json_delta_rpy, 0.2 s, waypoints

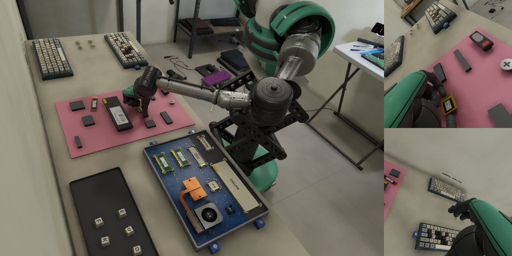R 490 -86 290, 0 0 -100, 100 0 0, 96, tips 15 -12 123, 21 106 124, 4 106 125, -13 107 122, -28 104 102. L 548 203 6, 0 1 -100, -34 94 1, 21, tips 16 -22 107, 17 -72 107, 6 -44 74, -10 -40 66, -21 -39 60. Base. Camera 568 937 620, -21 -71 -67, -98 16 14

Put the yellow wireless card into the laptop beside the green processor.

{"right": {"position": {"x": -0.3, "y": -0.1, "z": 0.1}}, "left": {"position": {"x": -0.1, "y": 0.0, "z": 0.2}, "grip": 0.15, "thumb": {"thumb_x": 1.0, "thumb_y": -4.9, "thumb_z": 0.0}, "index": {"index_x": 1.0, "index_y": 4.9, "index_z": 0.0}, "middle": {"middle_x": 0.2, "middle_y": -0.1, "middle_z": -0.2}, "little": {"little_x": 0.2, "little_y": 0.0, "little_z": 0.1}}}
